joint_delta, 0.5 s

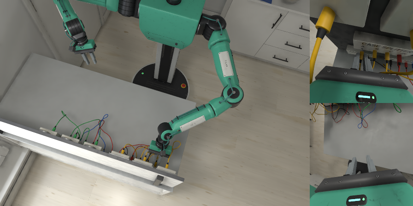R joints 123 87 -108 131 104 -74 29, 438 -336 345, 28 35 -90, 30 -92 -26, 30. L joints 86 29 -100 77 52 -55 65, 820 165 180, 65 1 -76, 1 -100 0, 12. Torso joints 729. Base. Camera 1031 149 1468, -39 -7 -92, -30 95 6

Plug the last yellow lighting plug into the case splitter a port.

R499498499497500501499500 L495482506455516512471488 B500500500
